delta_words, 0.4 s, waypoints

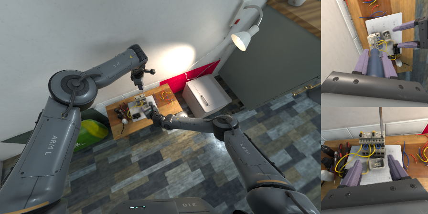R -109 773 330, -45 57 69, 83 0 55, 64. L -133 625 424, -2 100 3, -1 3 -100, 30. Base. Head -2 67. Camera 1174, 0 92 39, 100 0 0

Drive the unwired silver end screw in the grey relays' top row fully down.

R near 1 tipaway 0 L up 2 tipaway 1 ccw 54 tipright 1 close 30
